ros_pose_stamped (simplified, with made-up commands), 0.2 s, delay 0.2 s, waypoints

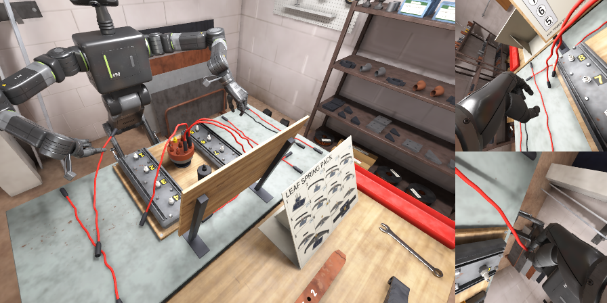R 377 -266 126, -19 86 -48, -72 -45 -53, 0, tips 17 39 125, 16 52 126, 6 45 63, -10 43 56, -22 42 51. L 600 290 212, -3 17 -99, -98 -18 0, 17, tips 16 -25 124, 15 -69 125, 6 -44 74, -10 -41 65, -21 -40 59. Base. Camera 1202 -325 764, -53 50 -68, 66 75 5
right_pose: {position: {x: 0.3766, y: -0.2662, z: 0.1261}, orientation: {x: -0.807, y: 0.300, z: 0.275, w: 0.428}}
right_gripper: {position: 0.0000}
right_thumb: {thumb_x: 0.0166, thumb_y: 0.0389, thumb_z: 0.1247}
right_index: {index_x: 0.0164, index_y: 0.0523, index_z: 0.1258}
right_middle: {middle_x: 0.0064, middle_y: 0.0451, middle_z: 0.0625}
right_ring: {ring_x: -0.0105, ring_y: 0.0428, ring_z: 0.0558}
right_little: {little_x: -0.0219, little_y: 0.0420, little_z: 0.0510}
left_pose: {position: {x: 0.5999, y: 0.2899, z: 0.2118}, orientation: {x: -0.765, y: 0.638, z: 0.068, w: 0.054}}
left_gripper: {position: 0.0167}
left_thumb: {thumb_x: 0.0155, thumb_y: -0.0248, thumb_z: 0.1239}
left_index: {index_x: 0.0155, index_y: -0.0690, index_z: 0.1251}
left_middle: {middle_x: 0.0062, middle_y: -0.0439, middle_z: 0.0741}
left_ring: {ring_x: -0.0100, ring_y: -0.0407, ring_z: 0.0655}
left_little: {little_x: -0.0211, little_y: -0.0395, little_z: 0.0593}
base: {forward: 0.0000, left: 0.0000, turn_left: 0.000}

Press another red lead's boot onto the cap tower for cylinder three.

right_pose: {position: {x: 0.3708, y: -0.3139, z: 0.0852}, orientation: {x: -0.872, y: 0.201, z: 0.231, w: 0.382}}
right_gripper: {position: 0.0005}
right_thumb: {thumb_x: 0.0202, thumb_y: 0.0770, thumb_z: 0.1037}
right_index: {index_x: 0.0248, index_y: 0.0142, index_z: 0.1025}
right_middle: {middle_x: 0.0064, middle_y: 0.0448, middle_z: 0.0631}
right_ring: {ring_x: -0.0106, ring_y: 0.0425, ring_z: 0.0559}
right_little: {little_x: -0.0211, little_y: 0.0411, little_z: 0.0516}
left_pose: {position: {x: 0.5994, y: 0.2894, z: 0.2120}, orientation: {x: -0.766, y: 0.638, z: 0.064, w: 0.054}}
left_gripper: {position: 0.0165}
left_thumb: {thumb_x: 0.0163, thumb_y: -0.0251, thumb_z: 0.1240}
left_index: {index_x: 0.0154, index_y: -0.0674, index_z: 0.1247}
left_middle: {middle_x: 0.0061, middle_y: -0.0442, middle_z: 0.0734}
left_ring: {ring_x: -0.0100, ring_y: -0.0407, ring_z: 0.0651}
left_little: {little_x: -0.0217, little_y: -0.0395, little_z: 0.0597}
base: {forward: 0.0001, left: 0.0005, turn_left: 0.000}
